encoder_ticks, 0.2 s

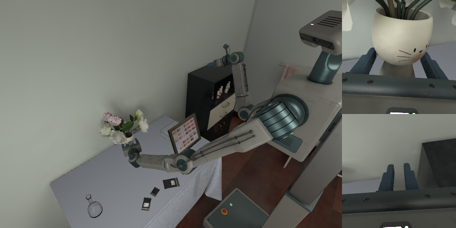R joints 40 -9 114 -3 -90 -4, 712 -178 1281, 90 8 -43, 8 -100 -2, 18. L joints 34 24 27 -52 40 62, 788 493 853, 95 -25 -17, -26 -97 0, 84. Torso joints 856. Camera -69 803 1715, 64 -50 -58, -62 -78 0
2504,1948,3349,2012,1023,1998,18,2438,2324,2354,1451,2501,2757,84,856

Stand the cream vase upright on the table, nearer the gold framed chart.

2504,1947,3350,2011,1023,1997,18,2405,2336,2405,1443,2501,2783,84,856
